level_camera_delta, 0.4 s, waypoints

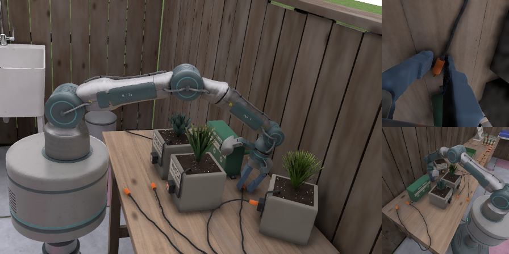R 298 809 1255, -29 96 1, -96 -29 4, 26. Base. Camera 1646, 5 42 91, 99 -12 0

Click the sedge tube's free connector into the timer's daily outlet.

R501508500500500500492 B500500500
